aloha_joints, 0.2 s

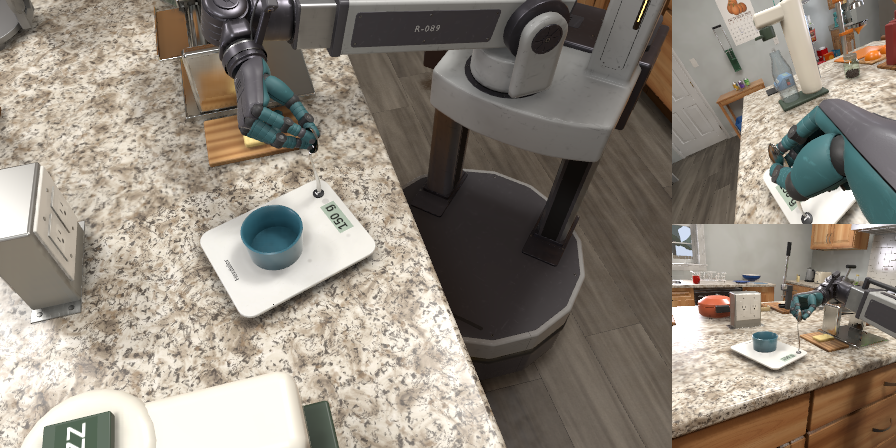R joints 41 102 40 71 -102 -14, 518 -135 1056, -11 86 -50, 98 17 8, 1, tips 15 40 122, 23 58 122, 6 54 123, -8 29 64, -17 31 56. Torso joints 525. Camera 989 239 1623, -50 -36 -79, -53 85 -5
[0.715, 1.780, 0.040, 1.248, -1.781, -0.252, 0.01, 0.015, 0.040, 0.122, 0.023, 0.058, 0.122, 0.006, 0.054, 0.123, -0.008, 0.029, 0.064, -0.017, 0.031, 0.056, 0.525]

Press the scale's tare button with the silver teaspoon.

[0.715, 1.775, 0.040, 1.246, -1.780, -0.258, 0.00, 0.016, 0.050, 0.117, 0.023, 0.053, 0.121, 0.005, 0.046, 0.119, -0.008, 0.029, 0.062, -0.016, 0.031, 0.057, 0.525]
